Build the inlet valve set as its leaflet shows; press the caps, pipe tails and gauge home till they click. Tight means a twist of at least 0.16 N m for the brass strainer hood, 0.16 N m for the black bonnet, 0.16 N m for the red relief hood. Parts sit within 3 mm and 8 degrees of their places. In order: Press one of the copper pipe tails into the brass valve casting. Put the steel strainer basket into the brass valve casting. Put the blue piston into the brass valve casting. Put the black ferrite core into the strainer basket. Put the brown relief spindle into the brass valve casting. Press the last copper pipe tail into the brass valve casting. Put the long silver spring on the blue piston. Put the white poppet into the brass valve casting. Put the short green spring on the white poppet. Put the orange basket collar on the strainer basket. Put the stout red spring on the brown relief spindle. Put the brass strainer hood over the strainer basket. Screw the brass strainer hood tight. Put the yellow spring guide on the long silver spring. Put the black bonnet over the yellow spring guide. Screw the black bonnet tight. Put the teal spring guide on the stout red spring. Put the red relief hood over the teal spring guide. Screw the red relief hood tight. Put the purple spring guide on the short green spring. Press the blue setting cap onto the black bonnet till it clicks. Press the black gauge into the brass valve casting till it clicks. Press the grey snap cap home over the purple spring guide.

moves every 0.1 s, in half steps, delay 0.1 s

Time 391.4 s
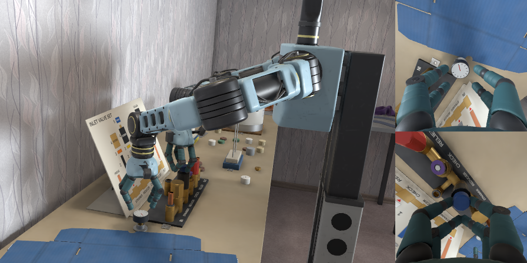C514 R491600534500600500559500419020t518482628i519519630m481505626r481496625e526542603 L467611492500600500404500472043t519529631i519471631m481471631r481529631e512529436

R504502502
R504504502
hold
R502504502
hold
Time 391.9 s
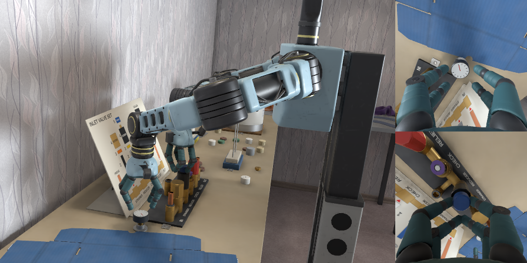C514 R491601534500600500559500420020t518482628i519519630m481505626r481496625e526542603 L467611492500600500404500472043t519529631i519471631m481471631r481529631e512529436

hold
hold
Rt500532483i500454466m500468473r500531473
R504498500500498500500t500512496i500481493m500487493r500512493
Rt500499500i500501500m500501500r500499500
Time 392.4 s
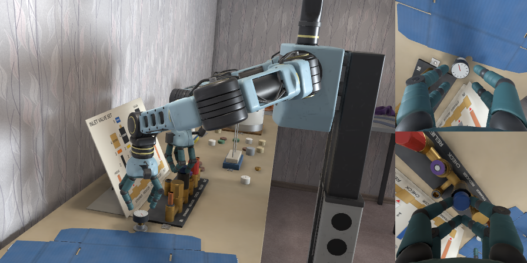C514 R491601534500600500559500420021t518482629i519519631m481506626r481496625e526542603 L467611492500600500404500472043t519529631i519471631m481471631r481529631e512529436

R504498500500500500500t500497500i500503500m500503500r500497500
Rt500495500i500504500m500505500r500496500
R502498502t500490501i500509500m500515503r500484503
Rt500488502m500517504r500481505
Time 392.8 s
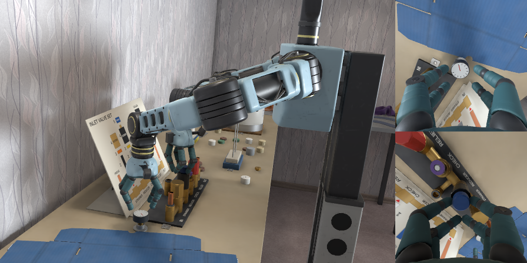C514 R492601534500600500560499420031t518476629i519524631m481512627r481490626e526542603 L467611492500600500404500472043t519529631i519471631m481471631r481529631e512529436

R502498502t500493502i500505500m500516504r500482504
R502498502t500500501m500510502
Rm500506501r500494501
Rt500502500r500496501
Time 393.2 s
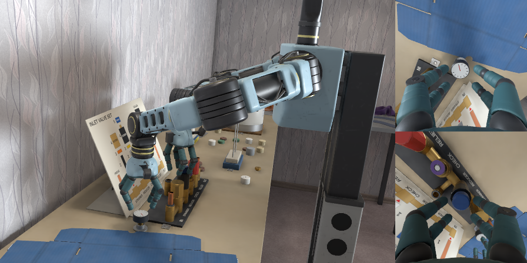C514 R491601534500600500559499420042t518471631i519529631m481527631r481473630e526542603 L467611492500600500404500472043t519529631i519471631m481471631r481529631e512529436

R502494502
R502482502
R502466502
R504458500
R502462500
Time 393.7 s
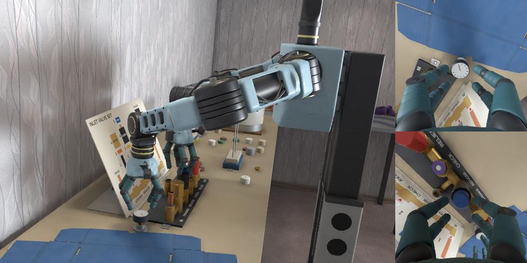C514 R491598534500600500559499420042t518471631i519529631m481528631r481471631e525541603 L467611492500600500404500472043t519529631i519471631m481471631r481529631e512529436

R502478500
R502496500
R502504500
hold
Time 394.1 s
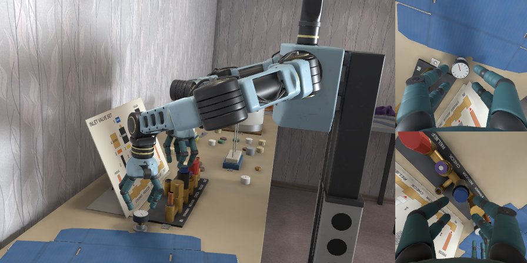C514 R491595534500600500559500420042t518471631i519529631m481528631r481471631e525540603 L467611492500600500404500472043t519529631i519471631m481471631r481529631e512529436

R502502502
hold
hold
Rt500505500i500495500m500496500r500505500
hold
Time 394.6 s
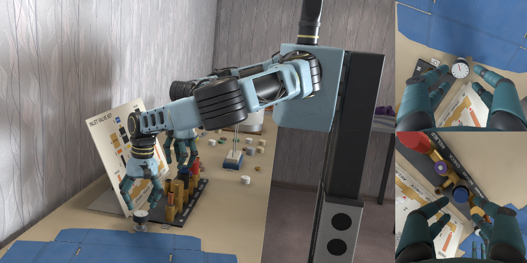C514 R491595534500600500559499420040t518472631i519528631m481528631r481472631e525540603 L467611492500600500404500472043t519529631i519471631m481471631r481529631e512529436

Rt500505500m500496500r500505500
Rt500505500i500495500m500496500r500505500
Rt500505500i500495500m500496500r500505500
Rt500505500i500495500m500496500r500505500
